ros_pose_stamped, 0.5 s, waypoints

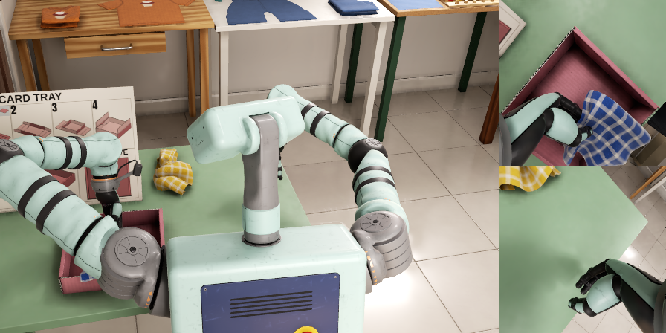R 602 -141 64, -71 -2 -71, 71 1 -71, 18, tips 13 24 105, 18 55 105, 3 54 106. L 390 280 70, -89 -1 -45, -45 0 89, 1, tips 12 -34 103, 17 -47 104, 3 -47 104. Base. Camera -636 157 972, 81 -14 -57, -16 -99 3
right_pose: {position: {x: 0.6024, y: -0.1407, z: 0.0643}, orientation: {x: -0.649, y: -0.657, z: 0.276, w: 0.267}}
right_gripper: {position: 0.0176}
right_thumb: {thumb_x: 0.0129, thumb_y: 0.0242, thumb_z: 0.1048}
right_index: {index_x: 0.0177, index_y: 0.0547, index_z: 0.1050}
right_middle: {middle_x: 0.0033, middle_y: 0.0539, middle_z: 0.1056}
left_pose: {position: {x: 0.3898, y: 0.2796, z: 0.0702}, orientation: {x: 0.605, y: -0.600, z: -0.368, w: 0.373}}
left_gripper: {position: 0.0007}
left_thumb: {thumb_x: 0.0118, thumb_y: -0.0339, thumb_z: 0.1026}
left_index: {index_x: 0.0173, index_y: -0.0470, index_z: 0.1041}
left_middle: {middle_x: 0.0034, middle_y: -0.0473, middle_z: 0.1043}
base: {forward: 0.0000, left: 0.0000, turn_left: 0.000}

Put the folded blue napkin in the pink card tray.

right_pose: {position: {x: 0.6024, y: -0.1405, z: 0.0643}, orientation: {x: -0.648, y: -0.657, z: 0.276, w: 0.267}}
right_gripper: {position: 0.0174}
right_thumb: {thumb_x: 0.0125, thumb_y: 0.0242, thumb_z: 0.1043}
right_index: {index_x: 0.0173, index_y: 0.0553, index_z: 0.1051}
right_middle: {middle_x: 0.0033, middle_y: 0.0538, middle_z: 0.1057}
left_pose: {position: {x: 0.4084, y: 0.2803, z: 0.0523}, orientation: {x: 0.600, y: -0.594, z: -0.378, w: 0.380}}
left_gripper: {position: 0.0000}
left_thumb: {thumb_x: 0.0145, thumb_y: -0.0438, thumb_z: 0.0983}
left_index: {index_x: 0.0170, index_y: -0.0397, index_z: 0.1012}
left_middle: {middle_x: 0.0036, middle_y: -0.0435, middle_z: 0.1025}
